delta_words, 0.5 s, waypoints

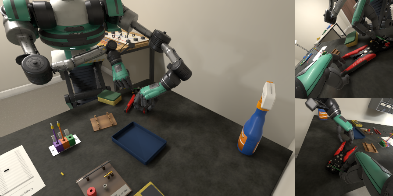R -79 433 765, 38 92 9, 14 4 -99, 0, tips 16 37 124, 16 52 126, 6 44 65, -10 41 58, -22 41 53. L -6 441 602, -16 99 -3, 98 16 8, 30, tips 18 -31 122, 24 -89 126, 6 -62 120, -10 -43 57, -22 -42 51. Base. Camera 457, 0 54 84, 100 0 0

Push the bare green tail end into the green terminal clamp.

R near 1 open 1t500507498i501493497m500500500r500499501l501499501 L down 1 away 1 ccw 2 tipright 2 open 33t497523502i500495500m500487504r500500503l501503503 B500500500
